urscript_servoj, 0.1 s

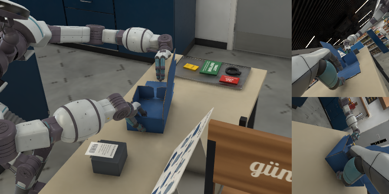R joints 127 52 -98 103 109 -38 -65, 790 -114 27, 44 10 -89, -11 99 6, 2, tips 24 46 151, 33 69 154, 6 69 153. L joints 87 56 -49 75 149 -71 -86, 789 299 31, 10 -70 -71, -10 71 -70, 25, tips 22 -38 153, 30 -83 154, 6 -84 155. Torso joints 274. Base. Camera 1119 -1366 1084, -20 80 -57, 98 21 -4
servoj([2.2239, 0.9070, -1.7109, 1.7912, 1.9041, -0.6715, -1.1314]) # right
rq_move(250) # right
set_thumb([0.024, 0.046, 0.151]) # right
set_index([0.033, 0.069, 0.154]) # right
set_middle([0.006, 0.069, 0.153]) # right
servoj([1.5151, 0.9712, -0.8522, 1.3087, 2.5951, -1.2405, -1.5021]) # left
rq_move(201) # left
set_thumb([0.022, -0.038, 0.153]) # left
set_index([0.030, -0.083, 0.154]) # left
set_middle([0.006, -0.084, 0.155]) # left
set_torso([0.274])
set_base([0.000, 0.000, 0.0000])

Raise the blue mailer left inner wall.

servoj([2.2069, 0.8948, -1.7182, 1.7728, 1.9051, -0.6742, -1.1538]) # right
rq_move(255) # right
set_thumb([0.026, 0.078, 0.137]) # right
set_index([0.029, 0.046, 0.143]) # right
set_middle([0.007, 0.058, 0.148]) # right
servoj([1.5173, 0.9609, -0.8566, 1.2973, 2.5897, -1.2440, -1.5030]) # left
rq_move(183) # left
set_thumb([0.021, -0.029, 0.154]) # left
set_index([0.030, -0.084, 0.155]) # left
set_middle([0.006, -0.083, 0.155]) # left
set_base([0.000, 0.000, -0.0001])
